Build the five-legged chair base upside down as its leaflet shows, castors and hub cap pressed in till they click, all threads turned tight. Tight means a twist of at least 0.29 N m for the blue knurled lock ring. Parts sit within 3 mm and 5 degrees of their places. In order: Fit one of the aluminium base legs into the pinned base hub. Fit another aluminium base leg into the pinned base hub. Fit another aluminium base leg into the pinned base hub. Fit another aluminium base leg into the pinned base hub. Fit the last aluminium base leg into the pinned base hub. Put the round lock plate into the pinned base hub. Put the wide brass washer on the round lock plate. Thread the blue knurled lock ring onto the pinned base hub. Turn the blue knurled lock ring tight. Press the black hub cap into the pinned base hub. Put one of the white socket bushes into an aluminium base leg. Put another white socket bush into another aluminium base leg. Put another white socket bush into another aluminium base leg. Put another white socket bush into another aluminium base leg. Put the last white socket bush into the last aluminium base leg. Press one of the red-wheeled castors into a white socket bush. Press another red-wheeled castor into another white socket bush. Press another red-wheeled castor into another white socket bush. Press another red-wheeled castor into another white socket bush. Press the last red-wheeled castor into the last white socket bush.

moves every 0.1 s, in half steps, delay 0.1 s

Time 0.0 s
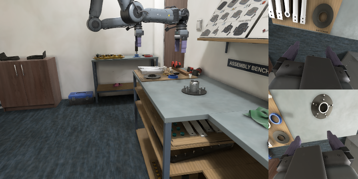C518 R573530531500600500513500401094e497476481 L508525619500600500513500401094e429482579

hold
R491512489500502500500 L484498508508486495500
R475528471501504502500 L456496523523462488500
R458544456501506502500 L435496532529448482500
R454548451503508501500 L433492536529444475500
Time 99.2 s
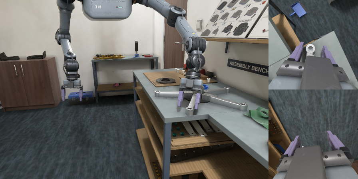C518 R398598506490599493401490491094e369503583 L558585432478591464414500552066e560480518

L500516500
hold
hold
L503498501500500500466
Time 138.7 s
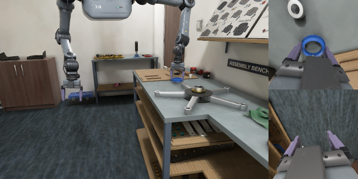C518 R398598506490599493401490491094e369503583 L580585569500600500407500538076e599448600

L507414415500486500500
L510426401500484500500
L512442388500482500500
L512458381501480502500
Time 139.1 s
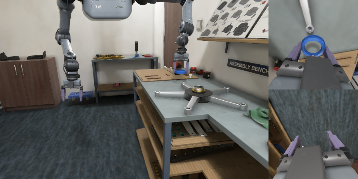C518 R398598506490599493401490491094e369503583 L582566552501600500404501528076e600441600

L512476377500480500500
L513490375500480500500
L513498375502480499500
L514502373501480497500
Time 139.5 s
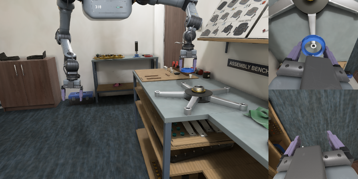C518 R398598506490599493401490491094e369503583 L586560525500600500401500513076e600454587

L512510374499480498500
L513518378500482500500
L513526383499482498500
L512532393499484498500
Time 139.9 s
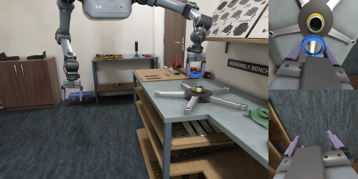C518 R398598506490599493401490491094e369503583 L589562497500600500400500498076e595468565

L508530419499488498500
L507522448499492498500
L507514477499496498500
hold
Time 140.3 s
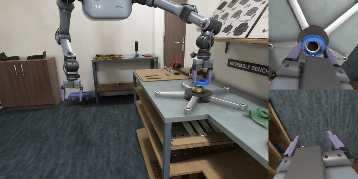C518 R398598506490599493401490491094e369503583 L590568478500600500401500488076e587474546

hold
L500500500
L499500503
L495504522
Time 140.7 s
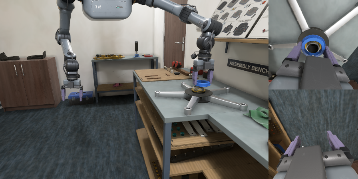C518 R398598506490599493401490491094e369503583 L591569478501600500401501488076e587474546

L491510539501498502500
L492518531
L496522512500504500500
L497518499500528500500
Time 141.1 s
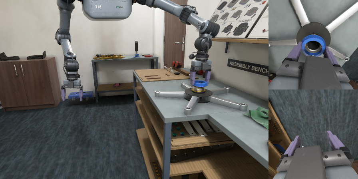C518 R398598506490599493401490491094e369503583 L589571484500600500401500487076e588475551

L499514498500552500500
L502508499500562500500
L501508502500562500500
L500506500500562500500
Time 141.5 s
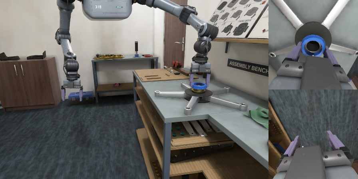C518 R398598506490599493401490491094e369503583 L589574484500600500402500520076e588475550

L500504500500558500500
L500504500500536500500
L500506500
hold
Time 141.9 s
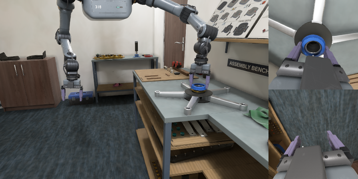C518 R398598506490599493401490491094e369503583 L589576484500600500417500556076e588474549

L500502500500500500500
hold
hold
L500500500500548500500
L499500498500594500500e506480491
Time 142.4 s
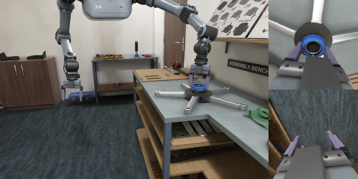C518 R398598506490599493401490491094e369503583 L589576484500600500418500557076e588474549

L500500500500608500500
L500500500500610500500
L500500500500612500500
L500500500500610500500
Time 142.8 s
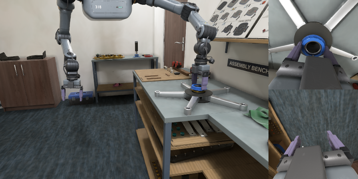C518 R398598506490599493401490491094e369503583 L589576484500600500482500598076e589470547

L500500500500610500500
L500500500500610500500
L500500500500612500500e503478486
L500500500500612500500
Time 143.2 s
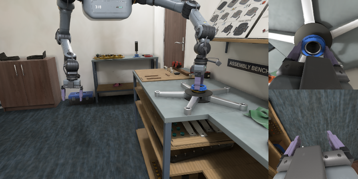C518 R398598506490599493401490491094e369503583 L589576484500600500562500578076e590467546

L500500500500610500500
L500500500500610500500
L500500500500610500500
L500500500500610500500
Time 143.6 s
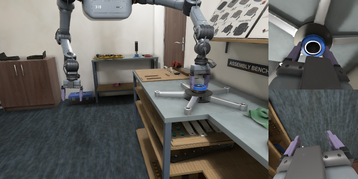C518 R398598506490599493401490491094e369503583 L589576484500600500600500505076e591462543

L500500500500612500500
L500500500500612500500
L500500500500610500500e497476481
L500500500500608500500
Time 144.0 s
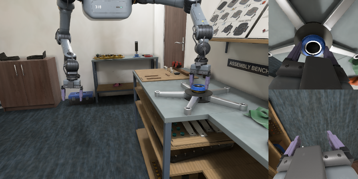C518 R398598506490599493401490491094e369503583 L589576484500600500569500427076e590458540

L500500500500594500500
L500500500500578500500
L500500500500570500500e493480478
L500500500500544500500
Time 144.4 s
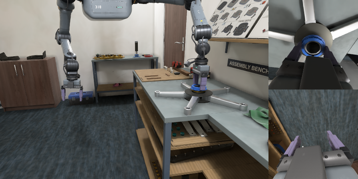C518 R398598506490599493401490491094e369504583 L589577484500600500503500400076e590454536

hold
L500500500500502500500
hold
L500500500500500500512
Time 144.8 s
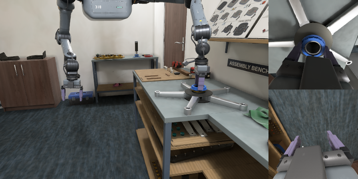C518 R398598506490599493401490491094e369504583 L589577484500600500483500401076e589452534

hold
hold
hold
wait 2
L500500500500496500500
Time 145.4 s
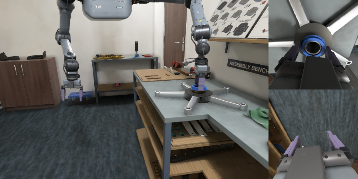C518 R398598506490599493401490491094e369504583 L589577484500600500484500401088e589452534

L500500500500458500500
L500500500500414500500
L500500500500394500500
L500500500500392500500
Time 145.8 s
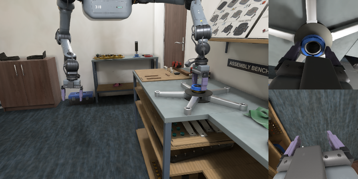C518 R398598506490599493401490491094e369504583 L589577484500600500527500404088e590454536

L500500500500392500500
L500500500500390500500e502516511
L500500500500390500500
L500500500500390500500
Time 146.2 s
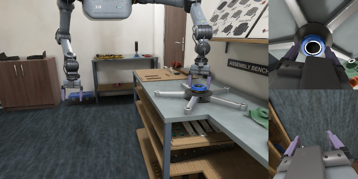C518 R398598506490599493401490491094e369504583 L589577484500600500590500457088e590458540

L501502502500392500500
L500500500500392500500
L500500500500390500500
L499500498500390500500
